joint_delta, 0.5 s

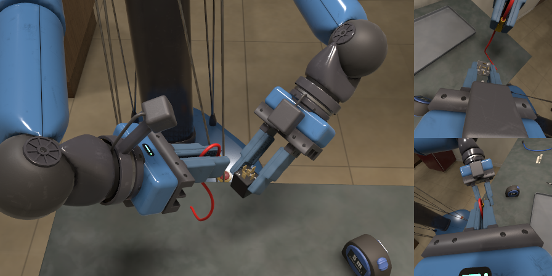R joints -1 34 55 58 -105 80, 568 -20 231, -28 82 -50, 95 32 0, 9. L joints -3 6 88 47 -70 -68, 551 38 157, 35 -71 -61, -90 -44 1, 27. Torso joints 801. Camera 886 -101 668, -62 15 -77, 22 98 1

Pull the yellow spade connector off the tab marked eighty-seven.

R487423649224539589491 L379467428220774903473
